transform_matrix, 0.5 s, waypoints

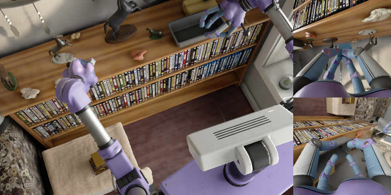R 593 -442 960, 28 68 -68, 71 33 62, 50, tips 0 -35 179, 35 0 178, 0 35 179, -35 0 179. L 726 99 1005, 60 -44 -67, 4 85 -53, 0, tips 0 10 177, 9 0 178, -1 -10 178, -10 0 178. Camera -8 250 2257, 35 -20 -92, -57 -82 -4
right matrix: -0.650 0.708 0.276 0.593 0.653 0.334 0.679 -0.442 0.388 0.622 -0.680 0.960; gripper: 0.050; thumb: 0.000 -0.035 0.179; index: 0.035 0.000 0.178; middle: 0.000 0.035 0.179; ring: -0.035 0.000 0.179
left matrix: -0.799 0.039 0.600 0.726 -0.289 0.850 -0.440 0.099 -0.527 -0.525 -0.668 1.005; gripper: 0.000; thumb: 0.000 0.010 0.177; index: 0.009 0.000 0.178; middle: -0.001 -0.010 0.178; ring: -0.010 0.000 0.178

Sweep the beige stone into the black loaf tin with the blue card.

right matrix: -0.647 0.710 0.279 0.600 0.656 0.331 0.678 -0.444 0.389 0.622 -0.680 0.927; index: 0.034 0.001 0.179
left matrix: -0.812 -0.187 0.553 0.779 -0.437 0.823 -0.362 0.070 -0.387 -0.536 -0.750 0.991; thumb: 0.000 -0.016 0.157; index: -0.032 0.000 0.142; middle: 0.002 0.030 0.143; ring: 0.031 0.000 0.141
